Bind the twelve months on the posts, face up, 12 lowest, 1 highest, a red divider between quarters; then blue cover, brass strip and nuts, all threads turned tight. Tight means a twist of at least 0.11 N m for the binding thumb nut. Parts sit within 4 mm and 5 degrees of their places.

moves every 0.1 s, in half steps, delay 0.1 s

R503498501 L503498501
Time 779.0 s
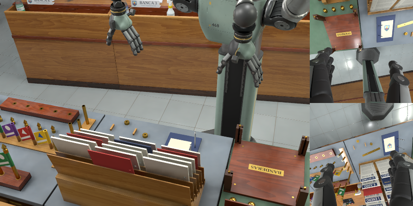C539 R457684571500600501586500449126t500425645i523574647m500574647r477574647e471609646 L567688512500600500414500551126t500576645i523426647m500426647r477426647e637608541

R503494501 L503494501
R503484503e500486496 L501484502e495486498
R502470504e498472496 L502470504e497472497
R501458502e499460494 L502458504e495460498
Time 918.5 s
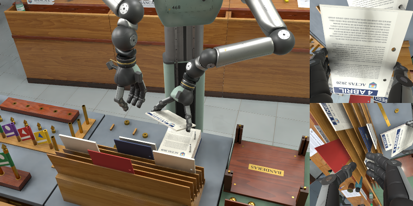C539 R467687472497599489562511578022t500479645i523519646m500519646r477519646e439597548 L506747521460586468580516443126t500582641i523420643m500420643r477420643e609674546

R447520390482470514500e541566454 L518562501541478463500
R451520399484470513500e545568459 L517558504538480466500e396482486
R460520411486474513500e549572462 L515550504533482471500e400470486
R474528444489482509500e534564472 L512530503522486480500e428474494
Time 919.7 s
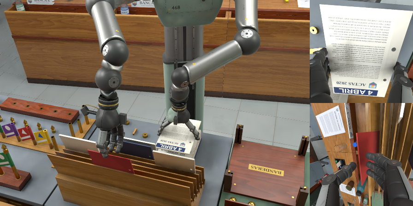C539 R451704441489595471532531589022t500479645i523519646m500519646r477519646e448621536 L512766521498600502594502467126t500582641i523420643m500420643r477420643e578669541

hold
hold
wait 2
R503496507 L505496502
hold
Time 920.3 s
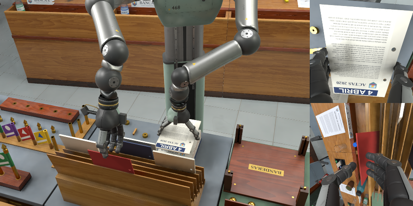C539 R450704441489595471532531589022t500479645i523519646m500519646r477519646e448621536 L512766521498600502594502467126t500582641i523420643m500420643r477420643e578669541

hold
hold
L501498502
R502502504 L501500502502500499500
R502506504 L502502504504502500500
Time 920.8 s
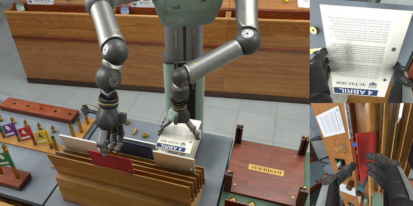C539 R451704441489595470532531589022t500479645i523519646m500519646r477519646e447621536 L512766521498600502594502467126t500582641i523420643m500420643r477420643e578669541

R503508503 L502504504
R503508503 L502508504
R504508505 L502508504
R502508506 L503508501
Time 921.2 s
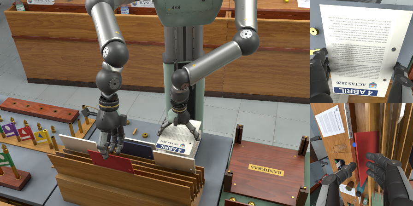C539 R451706441489595471532531589022t500479645i523519646m500519646r477519646e448622535 L512768521498600504594503466126t500582641i523420643m500420643r477420643e577670542

R502510506 L503508501
R502510504 L501508502
R502508504 L501506502
R502504504 L503504503
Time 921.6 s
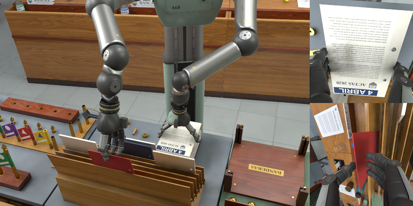C539 R451708441489595471532531589022t500479645i523519646m500519646r477519646e448623535 L512770521498600504594503466126t500582641i523420643m500420643r477420643e576671542

R502502506 L503500503
hold
hold
R502496504
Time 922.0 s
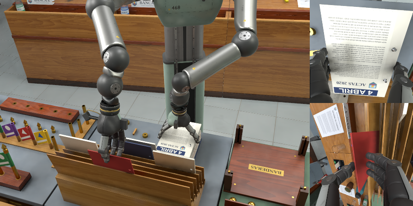C539 R451710441489595471532531589022t500479645i523519646m500519646r477519646e448624535 L512771521498600504594503466126t500582641i523420643m500420643r477420643e576671542

Li500512504m500507503r500511504
hold
Rt500501500m500499500 L503500503
Rt500505500i500496500m500496500r500496500 L502508504
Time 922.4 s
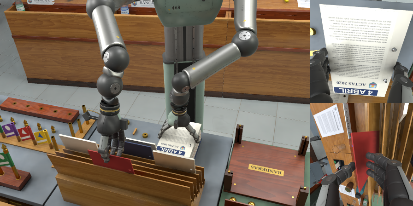C539 R451709441489595471532531589022t500479645i523519646m500519646r477519646e448624535 L512771521498600504594503466126t500583641i523420643m500420643r477420643e576671542

L502518504
Rt500505500m500496500 L502526504
Rt500505500i500496500m500496500r500496500 L503528501t500487506i500509504m500506503r500508504
Rt500505500i500496500m500496500r500496500 L503522501t500495503i500503502m500502501r500503502
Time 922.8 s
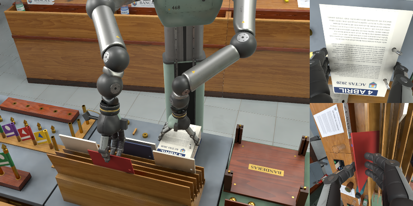C539 R451709441489595471532531589012t500485645i523515646m500514646r477515646e448624535 L512777521498600504594503466126t500583641i523420643m500420643r477420643e575674544

Rt500505500i500496500m500496500 L502512504t500500499i500499500m500499500r500499500
Rt500505500i500496500m500495500r500496500 L502504504t500500499m500499499
Rt500505500i500496500m500495500r500496500 Lt500500499i500499499m500499499r500499499
Rt500501500i500496500m500500501r500496500 L501496502t500501500m500499499r500499499
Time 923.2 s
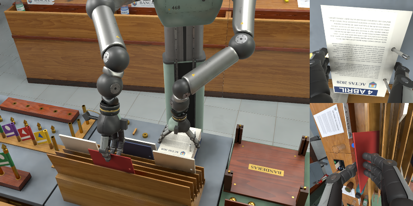C539 R451709441489595471532531589005t500489645i523511646m500511647r477511646e448624535 L512779521498600504594503466126t500584639i523419643m500419642r477419643e574675544

Ri500495500m500501499r500501500 L501492502498500501500t500503499i500497498m500497498r500497498
Rt500507497i500498499m500496498r500498499 L500474504492504508500t500507495i500494495m500493495r500494495
Rt500514494i500495498m500492497r500495498 L501450506485508515500t500507495i500492494m500492494r500492494
R502498506498500501500t500520490i500493496m500489496r500491496 L501424506475514524500
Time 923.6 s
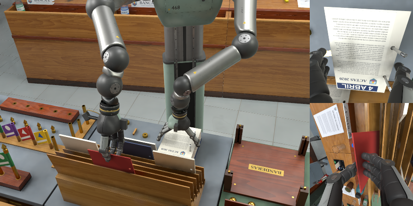C539 R451709441489595471532531589002t500490645i523510647m500509646r477510646e448624535 L512773521493600499593506463126t500589636i523414639m500413638r477414639e582673543

Ri500492496 L497402508467518529500e606464488
R504486509500500500500i500491496 L495388509462522534500i500498499m500498499e611458494
R505470511t500517491 L494386511461522536500r500499499e609464506
R506438519502500499500 L492386512461522536500
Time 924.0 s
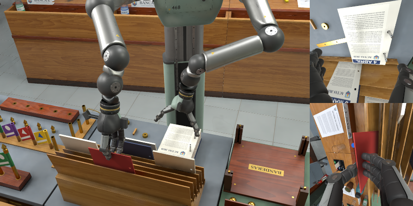C539 R451708441489595471532531589000t500491645i523509646m500509646r477509646e447623535 L510754522472593478585514449126t500592634i523410636m500409636r477410636e599667541

R509408531506500498500 L492384512459522537500
R513386536507500497500 L493386509459524537500
R513376540510500498500 L493386509459524537500e599494543
R514374542510500498500 L492394508462524538500e584504549
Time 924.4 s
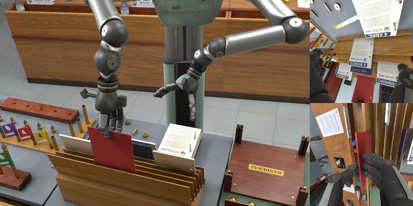C539 R453688447491596475533527591000t500492644i523509646m500509646r477509646e446613538 L508729523444573460571517431126t500592634i523409636m500409636r477409635e621663546

R516378543509502496500e546438515 L492404506460524539500e577520554
R522400556511508495500t500514493i500491496m500489495r500491496e533432527 L489434505460522539500
R532432575513516495500e514432533 L491466504460522539500
R541478591513524490500e479446537 L493488503459522537500
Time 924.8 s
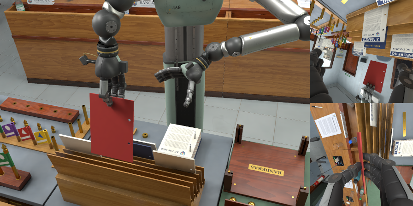C539 R458665457494598482537519591000t500494643i523509646m500509646r477509646e452598543 L505711524421543456554513417126t500592634i523409636m500409636r477409635e637666557

R548518603512532488500t500512494e452468536 L493500503460518534500
R550540607514536487500e445486530 L492504501472514525500
R552548606514536487500e448496522 L494506501483508516500
R554550605514536487500e452502520 L496504502491504508500
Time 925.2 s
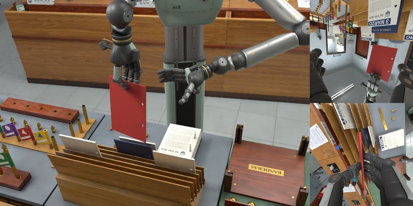C539 R469668478499600493559507581000t500494643i523509646m500509646r477509646e442589552 L504710524410515459541502409126t500592634i523409636m500409636r477409635e641677565

R557550608514536487500e452516514
R559546607512536488500e449528509
R556546606512534486500e451536503
R554546601512534486500e457538501
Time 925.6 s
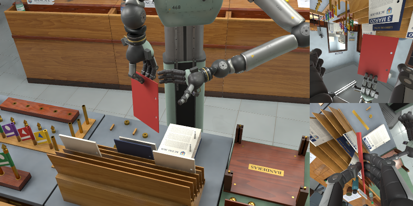C539 R482679501507600501578494562000t500494643i523509646m500509646r477509646e430591556 L504710524409512460540500409126t500592634i523409636m500409636r477409635e640678566

R549544594512532488500e465536500
R537534571511524491500
R525520544506516493500
R513508521503508497500
